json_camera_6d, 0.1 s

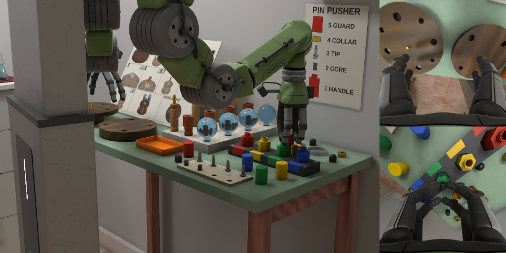R 259 29 1378, 0 97 25, -7 -25 96, 10, tips 18 -12 147, 18 14 147, -18 4 145, -18 -11 145. L -283 -103 1740, 0 97 25, 77 16 -62, 126, tips 18 74 147, 18 -74 147, -18 -74 147, -18 74 147. Base. Camera 448, 0 -97 -25
{"right": {"position": [0.259, 0.029, 1.378], "rotation": [-0.998, 0.014, -0.066, -0.067, -0.254, 0.965], "gripper": 0.010, "thumb": [0.018, -0.012, 0.147], "index": [0.018, 0.014, 0.147], "middle": [-0.018, 0.004, 0.145], "ring": [-0.018, -0.011, 0.145]}, "left": {"position": [-0.283, -0.103, 1.740], "rotation": [0.639, -0.193, 0.744, 0.769, 0.162, -0.618], "gripper": 0.126, "thumb": [0.018, 0.074, 0.147], "index": [0.018, -0.074, 0.147], "middle": [-0.018, -0.074, 0.147], "ring": [-0.018, 0.074, 0.147]}, "base": [0.000, 0.000, 0.000]}

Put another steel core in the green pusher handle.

{"right": {"position": [0.258, 0.026, 1.377], "rotation": [-0.998, 0.015, -0.056, -0.058, -0.252, 0.966], "gripper": 0.016, "thumb": [0.018, -0.016, 0.147], "index": [0.018, 0.017, 0.147], "middle": [-0.018, 0.010, 0.145], "ring": [-0.018, -0.015, 0.146]}, "left": {"position": [-0.283, -0.103, 1.740], "rotation": [0.639, -0.194, 0.744, 0.769, 0.163, -0.618], "gripper": 0.126, "thumb": [0.018, 0.074, 0.147], "index": [0.018, -0.074, 0.147], "middle": [-0.018, -0.074, 0.147], "ring": [-0.018, 0.074, 0.147]}, "base": [0.000, 0.000, 0.000]}
